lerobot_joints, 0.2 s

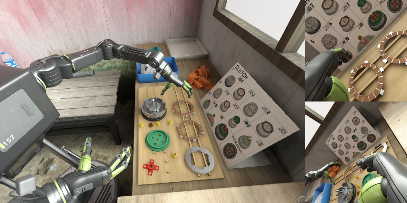R joints 34 23 -24 123 65 -62 87, 431 28 1077, -19 97 -12, 96 16 -24, 96, tips 15 -12 123, 21 106 124, 4 106 125, -13 107 122, -28 104 102. L joints 74 74 -73 88 72 -56 26, 543 469 928, 1 -4 -100, -99 -15 -1, 96, tips 15 25 115, 22 -120 115, 4 -120 117, -13 -121 113, -28 -117 92. Torso joints 382. Base. Camera 648 -151 1477, -26 68 -69, 95 32 -4
{"right_j1.pos": 34.0, "right_j2.pos": 23.1, "right_j3.pos": -24.3, "right_j4.pos": 123.1, "right_j5.pos": 65.0, "right_j6.pos": -61.7, "right_j7.pos": 87.1, "right_grip.pos": 100, "right_thumb_x.pos": 14.9, "right_thumb_y.pos": -12.0, "right_thumb_z.pos": 123.1, "right_index_x.pos": 21.1, "right_index_y.pos": 105.6, "right_index_z.pos": 124.2, "right_middle_x.pos": 3.9, "right_middle_y.pos": 106.3, "right_middle_z.pos": 125.3, "right_ring_x.pos": -12.6, "right_ring_y.pos": 106.7, "right_ring_z.pos": 121.6, "right_little_x.pos": -28.2, "right_little_y.pos": 104.4, "right_little_z.pos": 102.2, "left_j1.pos": 74.4, "left_j2.pos": 74.2, "left_j3.pos": -73.2, "left_j4.pos": 87.7, "left_j5.pos": 72.2, "left_j6.pos": -56.1, "left_j7.pos": 26.0, "left_grip.pos": 100, "left_thumb_x.pos": 15.4, "left_thumb_y.pos": 25.4, "left_thumb_z.pos": 114.8, "left_index_x.pos": 21.6, "left_index_y.pos": -119.5, "left_index_z.pos": 114.9, "left_middle_x.pos": 4.0, "left_middle_y.pos": -120.5, "left_middle_z.pos": 116.6, "left_ring_x.pos": -12.7, "left_ring_y.pos": -120.9, "left_ring_z.pos": 113.2, "left_little_x.pos": -28.3, "left_little_y.pos": -117.5, "left_little_z.pos": 92.0, "t1.pos": 381.9, "forward.pos": 0.0, "left.pos": 0.0, "turn_left.pos": 0.0}

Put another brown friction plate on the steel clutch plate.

{"right_j1.pos": 34.0, "right_j2.pos": 23.1, "right_j3.pos": -24.2, "right_j4.pos": 123.2, "right_j5.pos": 65.1, "right_j6.pos": -61.7, "right_j7.pos": 87.1, "right_grip.pos": 100, "right_thumb_x.pos": 14.9, "right_thumb_y.pos": -12.0, "right_thumb_z.pos": 123.1, "right_index_x.pos": 21.1, "right_index_y.pos": 105.6, "right_index_z.pos": 124.3, "right_middle_x.pos": 3.9, "right_middle_y.pos": 106.3, "right_middle_z.pos": 125.3, "right_ring_x.pos": -12.6, "right_ring_y.pos": 106.7, "right_ring_z.pos": 121.6, "right_little_x.pos": -28.2, "right_little_y.pos": 104.3, "right_little_z.pos": 102.2, "left_j1.pos": 72.3, "left_j2.pos": 68.0, "left_j3.pos": -74.0, "left_j4.pos": 77.7, "left_j5.pos": 69.8, "left_j6.pos": -52.3, "left_j7.pos": 23.3, "left_grip.pos": 100, "left_thumb_x.pos": 15.3, "left_thumb_y.pos": 26.1, "left_thumb_z.pos": 114.4, "left_index_x.pos": 21.5, "left_index_y.pos": -119.5, "left_index_z.pos": 114.8, "left_middle_x.pos": 4.1, "left_middle_y.pos": -120.0, "left_middle_z.pos": 116.9, "left_ring_x.pos": -12.7, "left_ring_y.pos": -120.9, "left_ring_z.pos": 113.3, "left_little_x.pos": -28.3, "left_little_y.pos": -117.1, "left_little_z.pos": 92.4, "t1.pos": 381.9, "forward.pos": -0.1, "left.pos": -0.2, "turn_left.pos": 0.0}
